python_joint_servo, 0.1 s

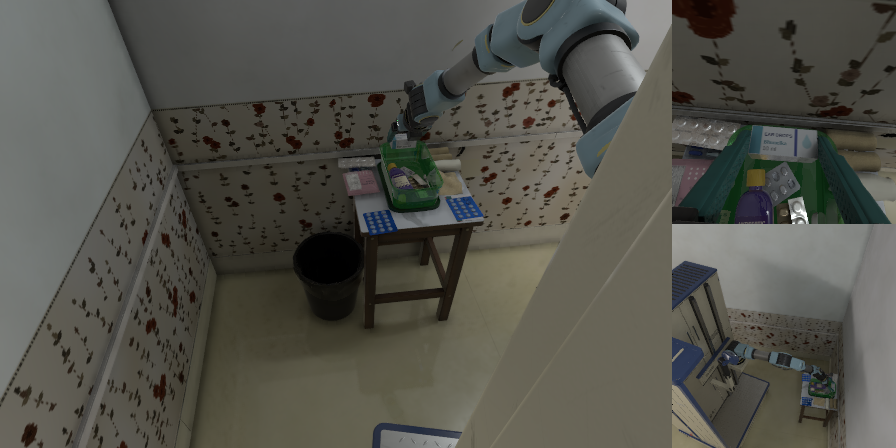R joints 92 74 28 72 -115 18 -87, 352 -910 591, 15 -65 -75, -98 -22 0, 69. Torso joints 516. Camera 394 72 1185, 12 -71 -69, -99 -13 -4
arm.servo_j([1.598, 1.298, 0.494, 1.255, -2.001, 0.314, -1.519])
arm.gripper.move(0.069)
torso.move(0.516)

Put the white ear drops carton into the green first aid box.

arm.servo_j([1.596, 1.298, 0.493, 1.252, -1.999, 0.314, -1.520])
arm.gripper.move(0.068)
